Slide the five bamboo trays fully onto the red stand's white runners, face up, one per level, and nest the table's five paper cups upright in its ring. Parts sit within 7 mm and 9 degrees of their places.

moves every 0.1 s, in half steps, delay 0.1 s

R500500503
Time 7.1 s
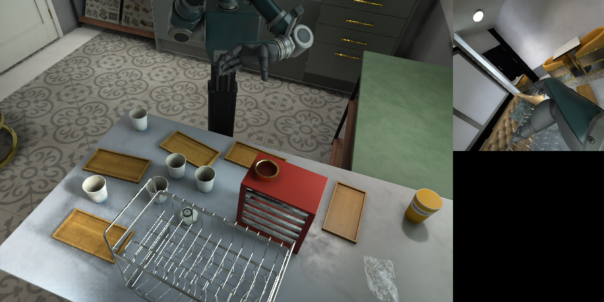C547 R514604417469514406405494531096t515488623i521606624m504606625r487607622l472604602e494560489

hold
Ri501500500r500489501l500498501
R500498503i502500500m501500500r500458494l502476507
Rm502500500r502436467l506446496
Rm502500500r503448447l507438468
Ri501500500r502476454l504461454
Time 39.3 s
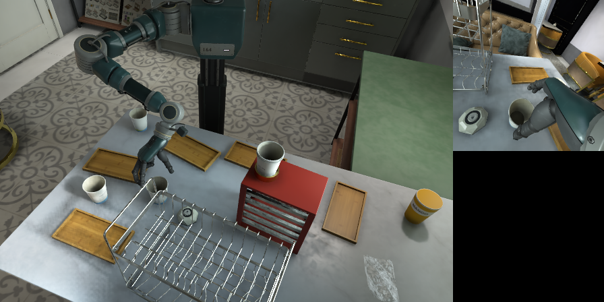C547 R450706413513595472417496445095t515492624i524602625m506602625r490540566l479539560e397632479

hold
hold
R504498501
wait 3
R502510501
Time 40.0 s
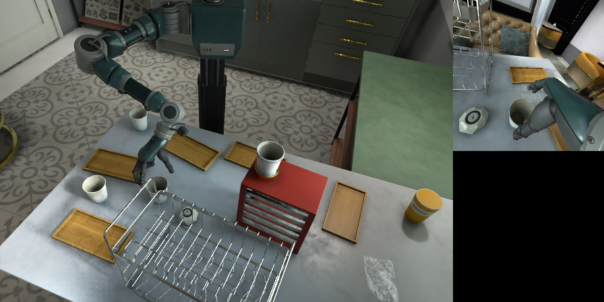C547 R450706412513595472417495445095t515492624i524602625m506602625r490540566l479539560e397632479

R501524498
R500538497
R500540497
R502536501
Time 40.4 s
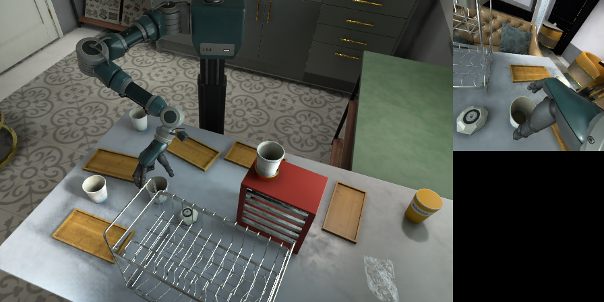C547 R450711412513595472417496445095t515492624i524602625m506602625r490540566l479539560e398634478

R500528503
R502516504
hold
hold
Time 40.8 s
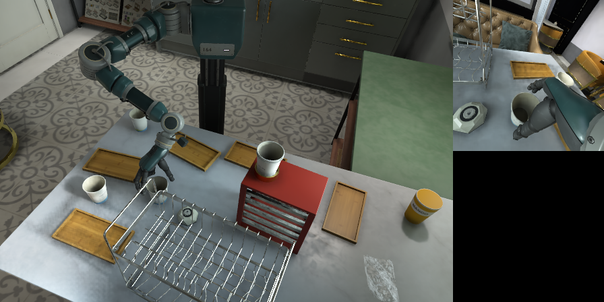C547 R450716412513595472417496445095t515492624i524602625m506602625r490540566l479539560e399637478

hold
Rt500505500i500494500m500494500
Rt500511500i500488500m500489500
R502498501t500511500i500488500m500488500
Rt500510500i500489500m500488500
Rt500507500i500501500m500493500
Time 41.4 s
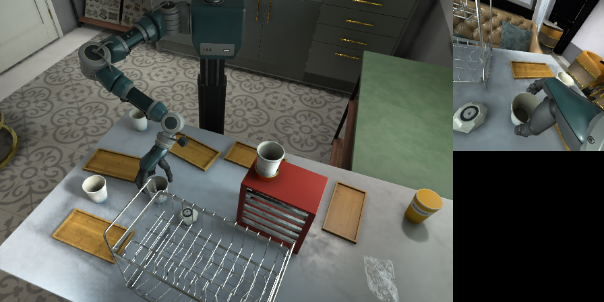C547 R450716412513595472417496445075t515502625i524591625m506593625r490540566l479539560e399637477

Rt500503500i500499500m500499500l500500499
Rt501505500i499497500r500500497l500500497
Rt500505500i499493500m500498500
R502496501r500500497
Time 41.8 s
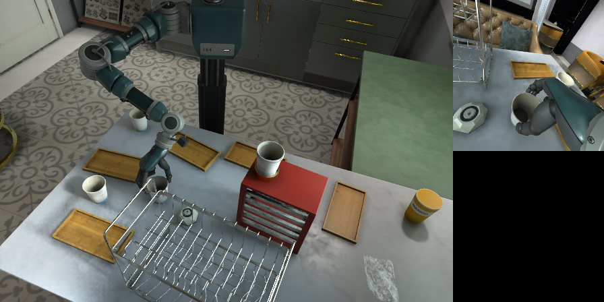C547 R450716412513595472417496445069t515505624i524590625m506588625r490540565l479539559e399637477

R502490501t500505500i500494500m500497500r500500497l501501498
R503484503t500506500i500494500l501501498
R503476503t501507500m500498500r500500497l501501498
R502466504r500501498l500500498
